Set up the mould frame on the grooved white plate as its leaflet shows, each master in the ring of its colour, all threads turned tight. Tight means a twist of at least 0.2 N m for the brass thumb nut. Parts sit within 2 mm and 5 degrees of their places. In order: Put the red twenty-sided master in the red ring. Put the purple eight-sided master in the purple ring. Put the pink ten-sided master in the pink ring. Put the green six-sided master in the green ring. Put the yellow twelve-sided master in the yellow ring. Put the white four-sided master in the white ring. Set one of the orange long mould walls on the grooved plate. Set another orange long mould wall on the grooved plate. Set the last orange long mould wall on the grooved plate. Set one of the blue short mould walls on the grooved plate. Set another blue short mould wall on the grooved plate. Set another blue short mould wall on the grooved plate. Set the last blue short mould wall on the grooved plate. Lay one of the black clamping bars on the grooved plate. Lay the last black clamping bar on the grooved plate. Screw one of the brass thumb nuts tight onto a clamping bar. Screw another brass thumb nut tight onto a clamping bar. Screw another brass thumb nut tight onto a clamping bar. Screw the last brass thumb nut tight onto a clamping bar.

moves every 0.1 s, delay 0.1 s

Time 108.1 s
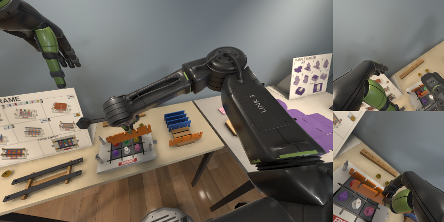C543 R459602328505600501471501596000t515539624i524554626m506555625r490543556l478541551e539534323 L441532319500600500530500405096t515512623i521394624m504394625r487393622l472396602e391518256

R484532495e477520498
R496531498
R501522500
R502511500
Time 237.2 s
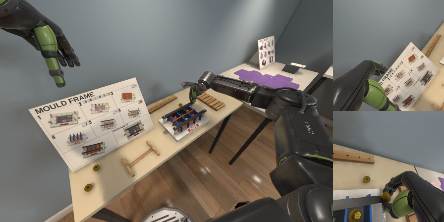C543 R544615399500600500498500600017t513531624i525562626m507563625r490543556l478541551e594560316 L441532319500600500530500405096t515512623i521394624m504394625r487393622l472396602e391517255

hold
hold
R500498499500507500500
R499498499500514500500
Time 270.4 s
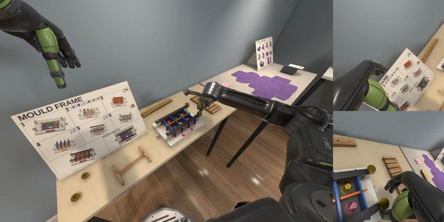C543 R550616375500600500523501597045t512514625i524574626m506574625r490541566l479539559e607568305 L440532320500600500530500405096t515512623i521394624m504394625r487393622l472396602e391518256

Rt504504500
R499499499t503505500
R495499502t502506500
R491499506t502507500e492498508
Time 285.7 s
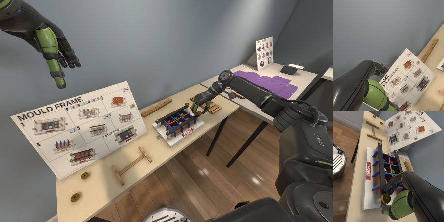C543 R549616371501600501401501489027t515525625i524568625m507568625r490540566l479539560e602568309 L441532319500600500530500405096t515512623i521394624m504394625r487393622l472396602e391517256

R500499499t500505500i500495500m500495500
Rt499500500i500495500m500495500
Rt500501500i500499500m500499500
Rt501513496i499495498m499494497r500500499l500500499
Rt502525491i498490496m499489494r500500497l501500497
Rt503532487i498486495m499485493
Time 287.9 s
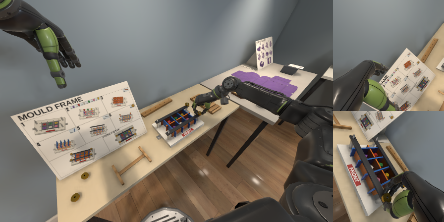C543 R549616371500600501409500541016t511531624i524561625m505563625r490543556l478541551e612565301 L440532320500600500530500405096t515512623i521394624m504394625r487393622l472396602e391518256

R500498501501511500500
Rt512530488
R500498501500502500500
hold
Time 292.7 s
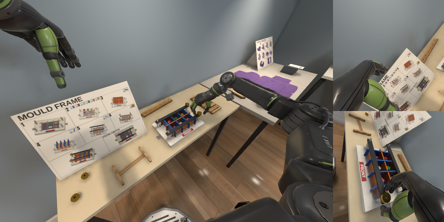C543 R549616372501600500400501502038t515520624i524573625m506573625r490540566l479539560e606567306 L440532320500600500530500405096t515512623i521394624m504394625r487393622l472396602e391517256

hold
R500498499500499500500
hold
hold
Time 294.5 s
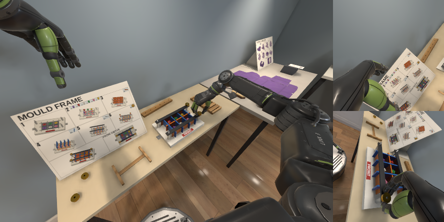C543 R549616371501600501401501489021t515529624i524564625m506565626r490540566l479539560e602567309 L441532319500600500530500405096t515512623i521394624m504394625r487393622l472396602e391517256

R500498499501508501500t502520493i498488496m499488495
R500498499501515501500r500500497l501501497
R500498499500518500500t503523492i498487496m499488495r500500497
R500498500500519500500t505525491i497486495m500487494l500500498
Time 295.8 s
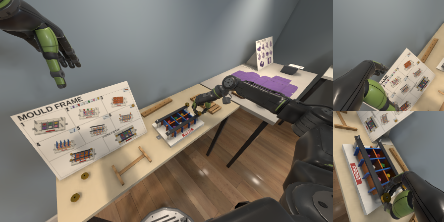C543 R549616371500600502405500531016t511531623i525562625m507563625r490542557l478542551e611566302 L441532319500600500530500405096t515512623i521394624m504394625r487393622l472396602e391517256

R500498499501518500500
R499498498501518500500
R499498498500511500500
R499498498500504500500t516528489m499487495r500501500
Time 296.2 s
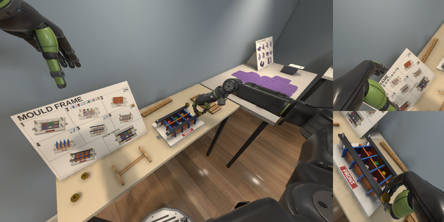C543 R549616372500600502415499552016t509531623i524562625m506562625r490542556l478542551e614564298 L441532319500600500530500405096t515512623i521394624m504394625r487393622l472396602e391517255

hold
R499498497
Rt513521492i497486495m500492496
Rt505507499i499495499m500497499
Rt500499500i500501500m500501500
Rt500497500i500503500m500503500
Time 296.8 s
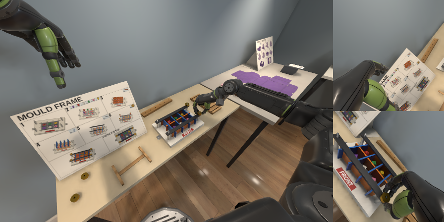C543 R549616372500600502416499555017t509531623i525563626m505561625r490543556l478542551e614564298 L440532319500600500530500405096t515512623i521394624m504394625r487393622l472396602e391517255

Rt501495500i500505500m500504500
Rt504489501i500510500m501511500r500498503l500499504
Rt505491501i499509500m501512500r500499503l500499503
Rt504495501i499504500m501508500r500498506l501498505
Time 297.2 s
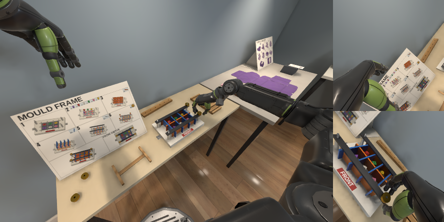C543 R549616371500600502417499555033t511523624i525571626m506570625r490542558l478541553e614564298 L440532319500600500530500405096t515512623i521394624m504394625r487393622l472396602e391517256

Rt503499500m500501500r500499504l500500503
Rl500501503
R499497499r500500502l500500503
R500490499r500500502
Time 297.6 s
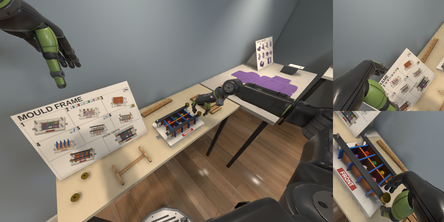C543 R549616371500600502417499555038t515520624i524573626m506574625r490541562l478541557e614564298 L440532320500600500530500405096t515512623i521394624m504394625r487393622l472396602e391517256

R498482497r500500502e501492500
R489477488500498500500r500500502
R479476478500496500500
R470486468499494500500l501499501
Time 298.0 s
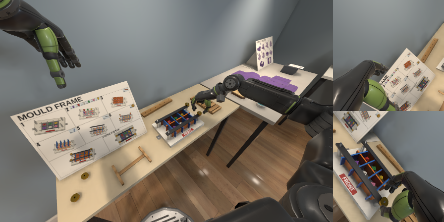C543 R546608368500600502415499553038t515520624i524573626m506573625r490541565l478540559e614562298 L440532319500600500530500405096t515512623i521394624m504394625r487393622l472396602e391517256

R464496462499493500500
R462502460500493500500
R462502459500493500500
R462502459500493501500
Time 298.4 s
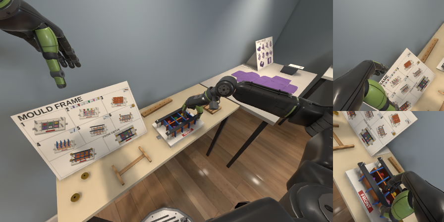C543 R531607352500600502410500545038t515520624i524573626m506573625r490541566l479539560e614562298 L440532320500600500530500405096t515512623i521394624m504394625r487393622l472396602e391517256

R462502460500492501500
R461502461499492501500e484503516
R459503462499493500500e481501520
R458502465500493500500
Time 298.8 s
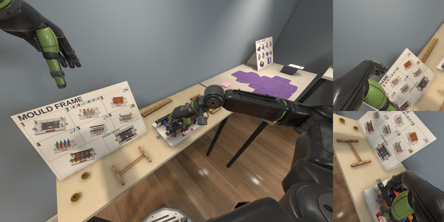C543 R514609335499600501406499534038t515520624i524573626m506573625r490541566l479539560e610563303 L441532320500600500530500405096t515512623i521394624m504394625r487393622l472396602e391518256

R457502466500492501500
R455502468500492501500
R454503470500493500500
R453503472500493500500
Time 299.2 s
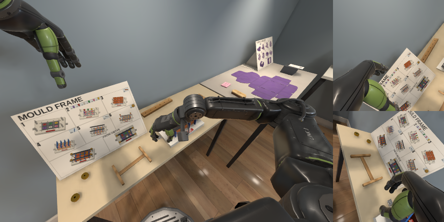C543 R495610321499600501403499523038t515520624i524573626m506573625r490541566l479539560e597566314 L441532320500600500530500405096t515512623i521394624m504394625r487393622l472396602e391517256

R452502475500493501500
R450502477500493501500e446507518
R450502479500493501500e444504514
R449502481500493501500e445503510
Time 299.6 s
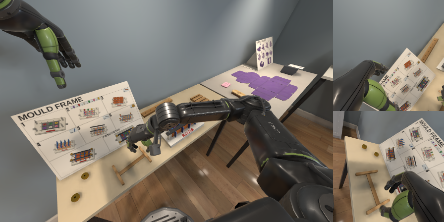C543 R473612310499600500401499512038t515520624i524573626m506573625r490541566l479539560e575570323 L441532319500600500530500405096t515512623i521394624m504394625r487393622l472396602e391518256

R449503483500493501500
R448502485501493501500 L501499499
R448502486501493501500
R449502486500494501500
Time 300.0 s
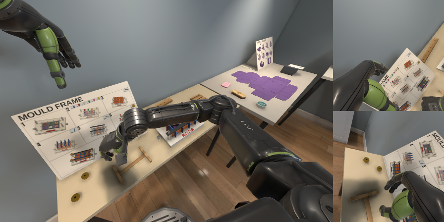C543 R450613303499600501400499501038t515520624i524573626m506573625r490541566l479539560e550571326 L441532319500600500530500405096t515512623i521394624m504394625r487393622l472396602e391517256

R449502486500494501500
R449503486500493501500e450499486
R451506486500493501500
R459517489501495501500
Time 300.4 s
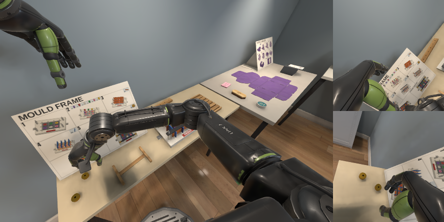C543 R427615297499600500400499491038t515520624i524573626m506573625r490541566l479539560e527572322 L441533319500600500530500405096t515512623i521394624m504394625r487393622l472396602e391518256

R469528491501496502500
R484528496
R496521500
R501511501
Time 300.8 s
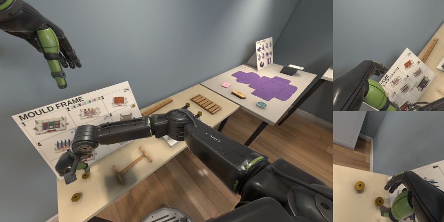C543 R415626294498600500401498486038t515520624i524573626m506573625r490541566l479539560e514577314 L441533320500600500530500405096t515512623i521394624m504394625r487393622l472396602e392517256

R502503500
R502499500500500500500
hold
R501499500
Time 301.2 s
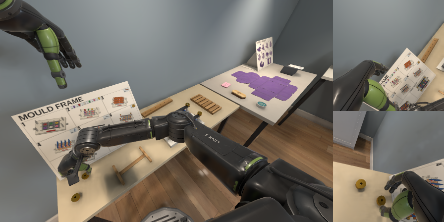C543 R415628294498600500401498486038t515520624i524573626m506573625r490541566l479539560e514579314 L441533320500600500530500405096t515512623i521394624m504394625r487393622l472396602e392517256

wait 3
R502499500
hold
R502499500
hold
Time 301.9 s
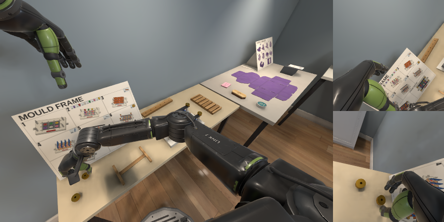C543 R415628294498600500401498486038t515520624i524573626m506573625r490541566l479539560e515579314 L441533320500600500530500405096t515512623i521394624m504394625r487393622l472396602e392517256

hold
hold
R502502499
R502506499499500500500
R502510499
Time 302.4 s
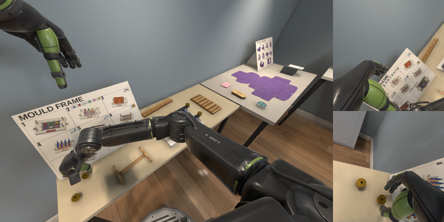C543 R416629294498600500401498486038t515520624i524573626m506573625r490541566l479539560e515579314 L441533320500600500530500405096t515512623i521394624m504394625r487393622l472396602e392517256

R501511499
R501509499
R501507499
hold
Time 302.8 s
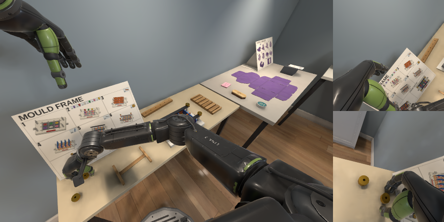C543 R416634294498600499401498486038t515520624i524573626m506573625r490541566l479539560e515582313 L441533320500600500530500405096t515512623i521394624m504394625r487393622l472396602e392517256

R501500499
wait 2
R501500500t500504500i500494499m500496500
hold
Rt500504500i500495500m500496500
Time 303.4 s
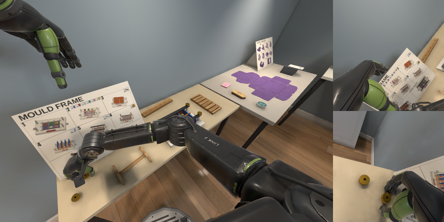C543 R416635294498600499401498486036t515521624i524572626m506573625r490541566l479539560e515583312 L441533320500600500530500405096t515512623i521394624m504394625r487393622l472396602e392517256

Rt500504500i500496500m500496500
R501499499i500496500m500496500
Rt500504500i500495500m500496500
Rt500504500i500496500m500496500
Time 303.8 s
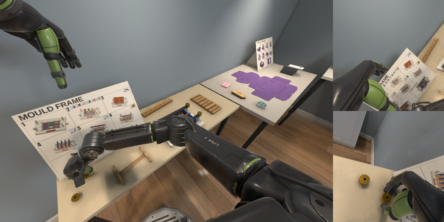C543 R416635294498600499401498486025t515525624i524565625m506567625r490541566l479539560e515583312 L441533320500600500530500405096t515512623i521394624m504394625r487393622l472396602e392517256

Rt500504500i500496500m500496500
Rt500499500i500501500m500496500
Rt500503500i499499500m501500500
Rt501508498i499496499m500499499r500500499l500500499
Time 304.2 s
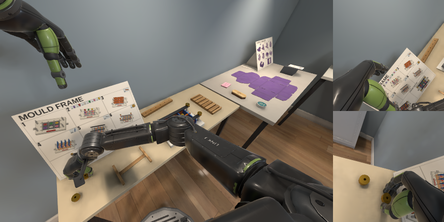C543 R416635294498600499401498486021t515527625i524563626m506563625r490541566l479539560e515583312 L441533320500600500530500405096t515512623i521394624m504394625r487393622l472396602e392517256

Rt501512497i499494498m500497498r500500497l501500497
R502493500
R503486500i499494498m500495498r500500497l501501497
R512478503500499501500r500500497l501500497e510487511
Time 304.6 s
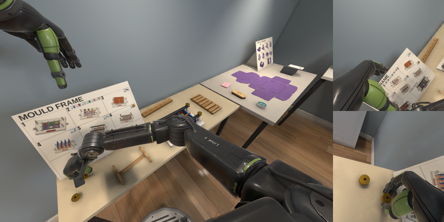C543 R416634294498600499401498486019t515529624i524562625m506564625r490540563l479539557e515582313 L441533320500600500530500405096t515512623i521394624m504394625r487393622l472396602e392517256

R524474507500498501500
R537478512500497500500t501511497r500500497l500500498
R545485515500496499500m500494498l500500498
R548489516500496499500r500501497
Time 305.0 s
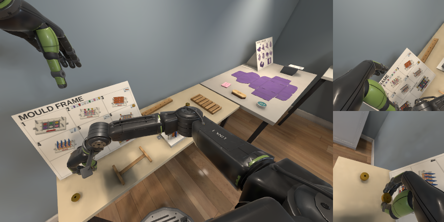C543 R425625297497600500401497484019t515529624i524562625m506564625r490540560l479539554e525577319 L441532320500600500530500405096t515512623i521394624m504394625r487393622l472396602e392517256

R548489517500496499500l500501498
R547489518500495499500e545492510
R545489521500495499500r499501499e544491507
R544488524500495499500e542492504
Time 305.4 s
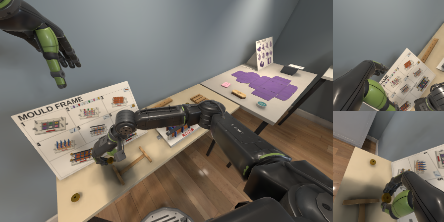C543 R446620305498600500403498477019t515529624i524562625m507564625r491541557l479540552e544575325 L441532319500600500530500405096t515512623i521394624m504394625r487393622l472396602e391517256

R543488527500495499500r499501499l500501499e540494501
R540488530500495499500e536494499
R537487533500495499500e531493498
R534487536500495499500
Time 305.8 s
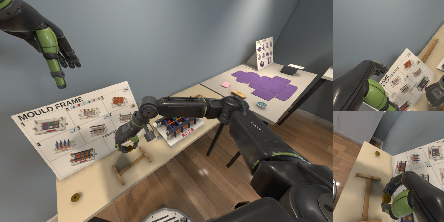C543 R464615317499600500405499470019t515529624i524562625m507564625r490542556l478541551e562572326 L441532319500600500530500405096t515512623i521394624m504394625r487393622l472396602e391518256

R532487537500495499500
R529487539500496499500
R526488541500496499500
R524488543500495499500
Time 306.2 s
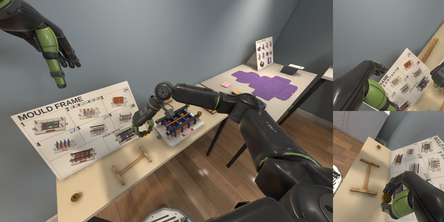C543 R478609333499600500407499464019t515529624i524562625m507564625r490542556l478541551e571569324 L441532319500600500530500405096t515512623i521394624m504394625r487393622l472396602e391517256

R521489543500495499500
R518495540501495499500
R516503535501496499500e488497503
R509510521e491499502
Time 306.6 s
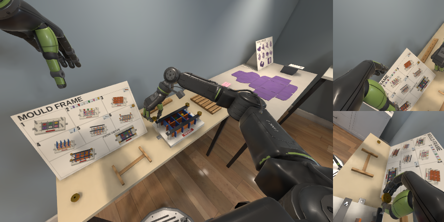C543 R488606352500600500410500457019t515529624i524562625m507564625r490542556l478541551e569568325 L441532319500600500530500405096t515512623i521394624m504394625r487393622l472396602e391517255

R503513506
R501509499
Rt502511498m499494498r500501499
hold
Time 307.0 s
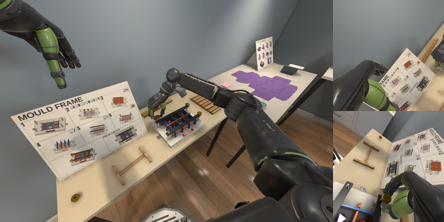C543 R490611358501600501411501455019t515529624i524562625m507564625r490542556l478541551e568569325 L441533319500600500530500405096t515512623i521394624m504394625r487393622l472396602e391517255

hold
hold
hold
hold
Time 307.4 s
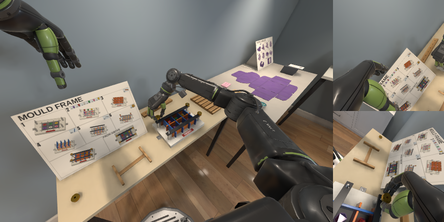C543 R490611358501600501411501455019t515528625i524562625m506563625r490543556l478541551e568569325 L441533319500600500530500405096t515512623i521394624m504394625r487393622l472396602e391518255

R499499499
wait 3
R500500498
R500502498
R500502498
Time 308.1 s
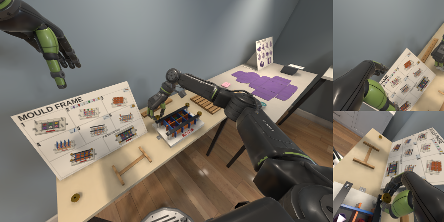C543 R490611358501600501411501455019t515528625i524562625m506563625r490543556l478541551e568569325 L441533319500600500530500405096t515512623i521394624m504394625r487393622l472396602e391518255

R501502499
R501503499
R500503499
R500502499
